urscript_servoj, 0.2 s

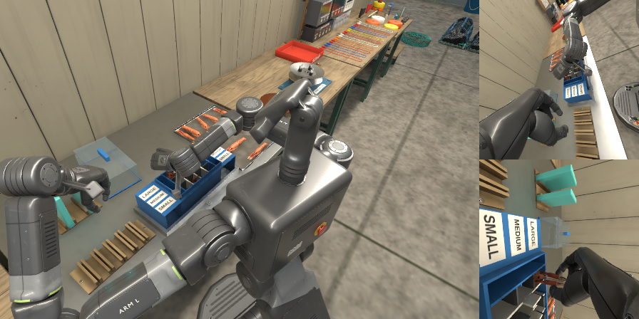R joints 92 -6 -95 99 37 -97 44, 438 118 1015, 47 -48 -74, 71 70 -1, 12, tips 15 27 124, 16 63 125, 6 45 64, -10 42 57, -21 41 52. L joints -5 79 56 119 119 -102 -14, 262 380 1181, 0 0 -100, -64 77 0, 10, tips 15 -29 124, 16 -65 126, 6 -43 74, -10 -40 66, -21 -40 59. Torso joints 315. Base. Camera -263 421 1753, 54 -50 -68, -63 -78 7
servoj([1.5988, -0.1060, -1.6495, 1.7354, 0.6451, -1.7016, 0.7758]) # right
rq_move(223) # right
set_thumb([0.015, 0.027, 0.124]) # right
set_index([0.016, 0.063, 0.125]) # right
set_middle([0.006, 0.045, 0.064]) # right
set_ring([-0.010, 0.042, 0.057]) # right
set_little([-0.021, 0.041, 0.052]) # right
servoj([-0.0940, 1.3853, 0.9763, 2.0698, 2.0731, -1.7832, -0.2464]) # left
rq_move(228) # left
set_thumb([0.015, -0.029, 0.124]) # left
set_index([0.016, -0.065, 0.126]) # left
set_middle([0.006, -0.043, 0.074]) # left
set_ring([-0.010, -0.040, 0.066]) # left
set_little([-0.021, -0.040, 0.059]) # left
set_torso([0.315])
set_base([0.000, 0.000, 0.0000])

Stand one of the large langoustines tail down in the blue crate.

servoj([1.5937, -0.1051, -1.6492, 1.7363, 0.6426, -1.6980, 0.7808]) # right
rq_move(255) # right
set_thumb([0.016, 0.034, 0.122]) # right
set_index([0.016, 0.056, 0.123]) # right
set_little([-0.021, 0.041, 0.053]) # right
rq_move(226) # left
set_thumb([0.015, -0.028, 0.124]) # left
set_ring([-0.010, -0.041, 0.066]) # left
set_little([-0.021, -0.039, 0.058]) # left
